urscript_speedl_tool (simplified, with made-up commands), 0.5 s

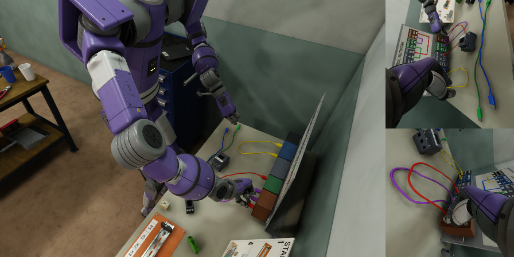R 217 794 433, 49 82 -27, 52 -3 85, 0, tips 18 36 124, 17 53 125, 6 44 65, -10 41 57. L 205 738 807, 57 82 10, -18 1 98, 7, tips 15 -31 124, 15 -62 126, 7 -43 74, -10 -40 66. Base. Camera 1526, 2 70 71, 100 -2 0

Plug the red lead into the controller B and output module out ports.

right: speedl(in_tool([0.026, 0.003, -0.008, 0.00, 0.00, 0.00]), a=5)
right: rq_move(255)
right: set_thumb([-0.001, -0.005, 0.001])
right: set_index([-0.001, 0.003, 0.001])
right: set_middle([0.000, 0.000, 0.008])
right: set_ring([0.000, 0.000, 0.007])
left: speedl(in_tool([0.000, 0.000, 0.000, 0.00, 0.00, 0.00]), a=5)
left: rq_move(237)
left: set_thumb([0.000, 0.000, 0.000])
left: set_index([0.000, 0.000, 0.000])
left: set_middle([0.000, 0.000, 0.000])
left: set_ring([0.000, 0.000, 0.000])
set_base([0.001, 0.000, 0.000])
